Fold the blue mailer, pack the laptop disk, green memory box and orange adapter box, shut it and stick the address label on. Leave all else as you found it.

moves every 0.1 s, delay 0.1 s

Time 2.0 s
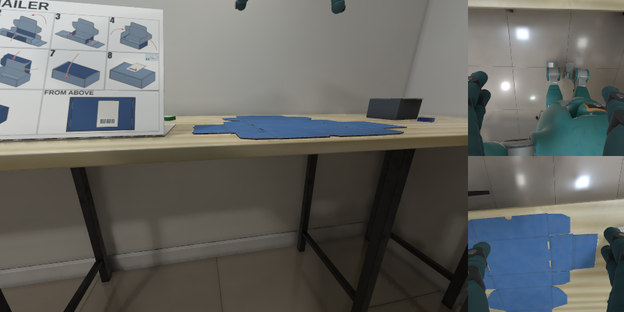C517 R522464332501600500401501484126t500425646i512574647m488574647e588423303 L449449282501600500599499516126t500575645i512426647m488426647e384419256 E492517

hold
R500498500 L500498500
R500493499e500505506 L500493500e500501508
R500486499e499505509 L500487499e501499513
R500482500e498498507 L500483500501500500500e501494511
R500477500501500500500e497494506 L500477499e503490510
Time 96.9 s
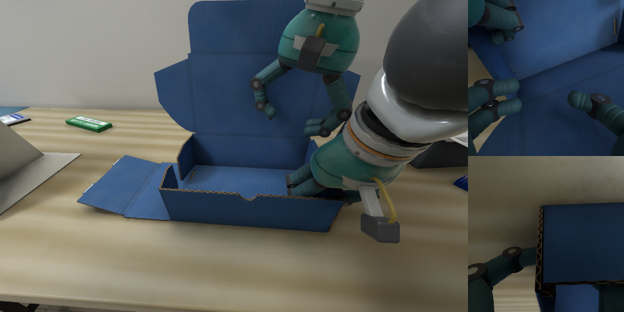C535 R535557302504594534400501507005t500489628i512511631m488511630e604479278 L519531321487598515412482544047t500531630i512467631m488468631e457456290 E500534

L447495495499494496500i500501500e441489501
Rt500506496 L447500491499492493500e437494497
L447502489499490491500
L448502487500489491500
L449503486500489491500
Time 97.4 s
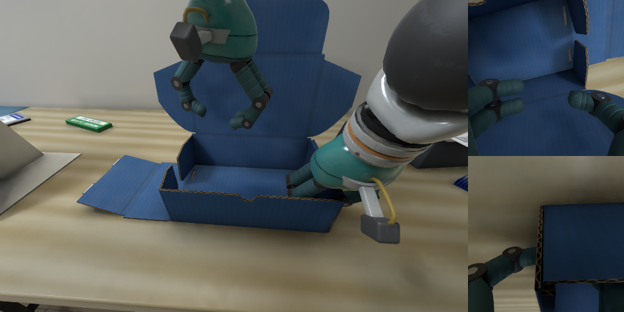C535 R535557302504594534400501507005t500489628i512511631m488511630e604479278 L488529317498599514405493531044t500531630i512470630m488470630e417451287 E500534

L449503486499489490500
L450503487499490490500e441499467
L453503488500490491500
L464502491500492493500
L475502493499495496500
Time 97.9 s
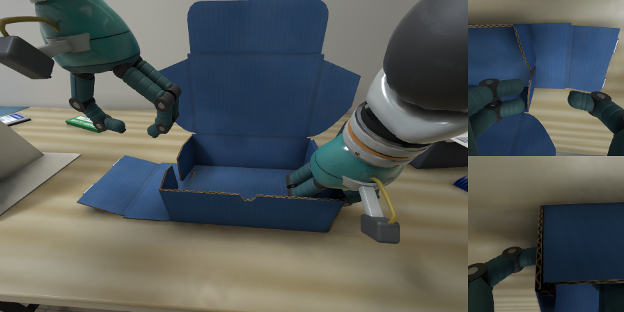C535 R535557302503594534400501507005t500489628i512511631m488511630e604479278 L462531310513598516401511512044t500531630i512470630m488470630e388451270 E500534

L487501497500497498500
L496501499
hold
hold
L492506508499501500500
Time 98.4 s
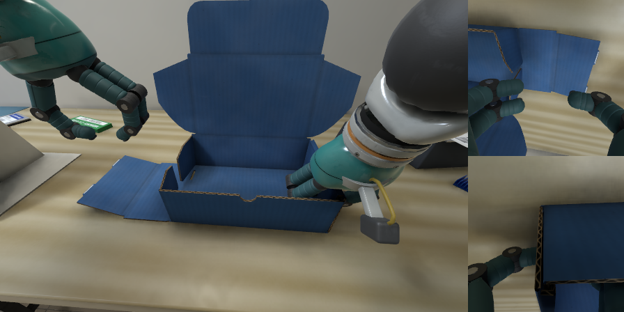C535 R535557302504594534400501507005t500489628i512511631m488511630e604479278 L457531309515597517401514508044t500531630i512470630m488470630e384451267 E500534

L484513515
L478524514500501498500
L477534510500501496500
L479536505500501495500
L483534502500501496500e493514494
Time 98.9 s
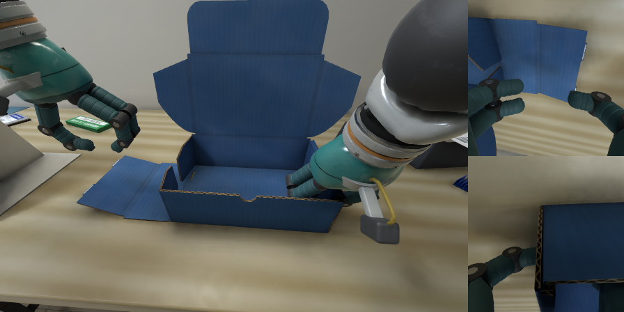C535 R535557302504594534400501507005t500489628i512511631m488511630e604479278 L448541314518597515402517510044t500531630i512470630m488470630e381456264 E500534

L491531501500501497500e498513499
Rt500507496i500495498 L498528501500500497500e501514502
L501521500500500498500
L502512499
L506507499500500499500
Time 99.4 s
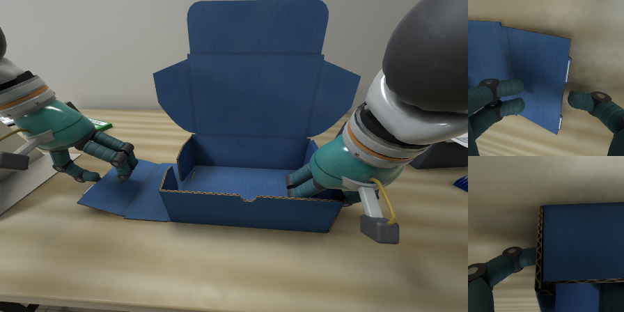C535 R535557302504594534400501507005t500489628i512511631m488511630e604480278 L444558315525596515403523511044t500531630i512470630m488470630e380465264 E500534

L510504499500500500500
L517501499499500502500
L522498499497499504500
L523496500493499509500
Rt500506496 L521493501491499513500
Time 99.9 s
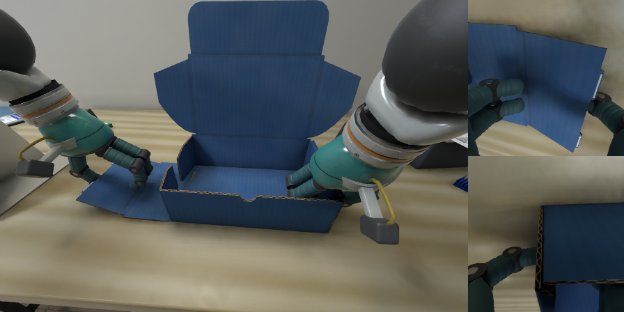C535 R535557302504594534400501507005t500489628i512511631m488511630e604480278 L452559314520597511402519510045t500531630i512470630m488470630e388466272 E500534

L523491502494499514500
L524490502499499512500
L522487500500500507500t500499500
L520483498500500501500i500502500m500502500e514489508
L516478497501500494500t500495499i500504499m500504499
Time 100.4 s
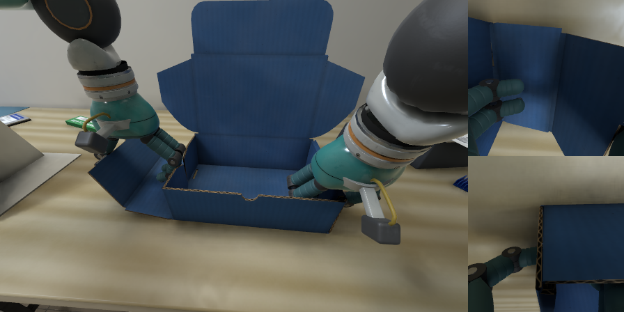C535 R536557302504594534400502507005t500489628i512511631m488510630e604479277 L462553315501600505400501507047t500534630i512470630m488470630e401464281 E500534

L514476496501501489500t500492498i500505498m500505498
L514476493503502486500t500493498i500503499m500503499
L516477491504502485500t500499500i500497501m500497501
Rt500508495 L522480493502501485500
L528484496500501486500m500496501
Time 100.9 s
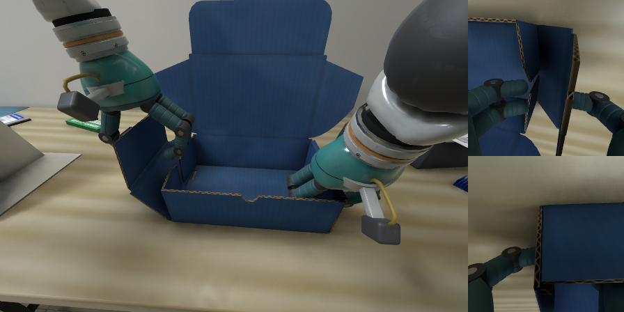C535 R535557302504594534400501507005t500489628i512511631m488510630e604480278 L472540312523597509403522510041t500530629i512473630m488473630e394459276 E500534

L528491497500501490500
L522496498e509500506
L504497497501500500500
L486497496503499504500
L471497495504499507500
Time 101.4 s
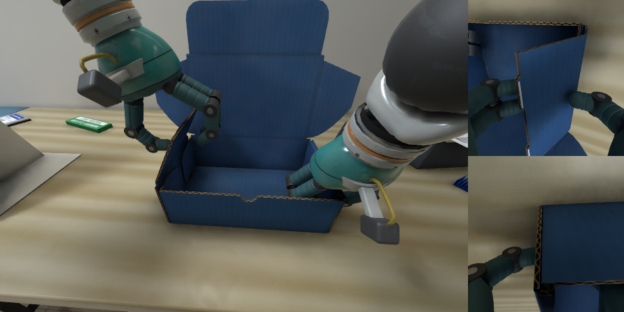C535 R535557302503594534400501507005t500489628i512511631m488511630e604479277 L482536310533594510406532511044t500532630i512470630m488470630e396459278 E500534

L463496496504499510500
L459495500503498512500
L458494503501498513500
L460492504501498512500e491485489
L465491504501498510500
